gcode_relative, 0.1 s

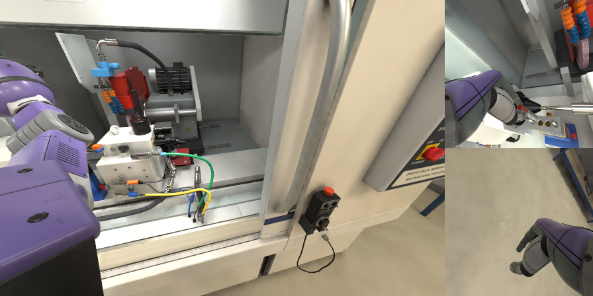R 59 -372 640, -48 4 -88, 68 -62 -39, 13, tips 14 27 125, 15 67 125, 6 43 74, -10 40 66. L 81 846 1265, 0 1 -100, -14 -99 -1, 2, tips 16 -34 125, 16 -58 126, 7 -45 63, -10 -43 56. Base. Head 37 31. Camera 75 55 1457, 68 52 -52, 60 -80 0

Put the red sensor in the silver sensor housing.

T1 G91 G1 X0.0 Y0.0 Z0.0 A0.0 B0.0 C0.0 S12.8
T2 G91 G1 X-0.9 Y0.7 Z-9.4 A0.0 B-0.1 C0.2 S0.0
